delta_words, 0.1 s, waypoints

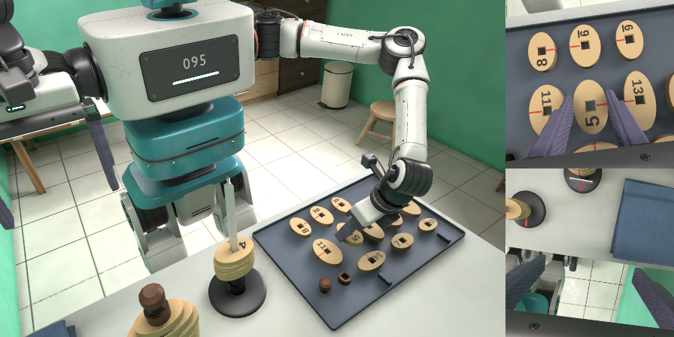R -278 316 356, 0 100 0, -84 0 -54, 128. L 224 629 569, -22 92 33, 83 0 55, 47. Base. Camera 672, -1 60 80, 100 2 0

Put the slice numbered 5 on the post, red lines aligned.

R up 1 L left 21 up 63 near 9 ccw 10 close 9 B500500500
